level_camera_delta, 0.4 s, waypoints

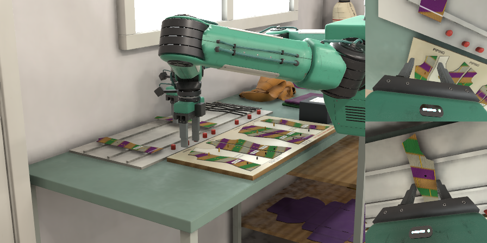R -18 498 1951, 0 100 0, 60 0 80, 54. L 11 471 1582, 0 100 0, 46 0 89, 63. Base. Camera 532, -1 25 97, 100 2 0

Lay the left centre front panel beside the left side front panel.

R542476386500500500495 L361501580500513501500 B500500500
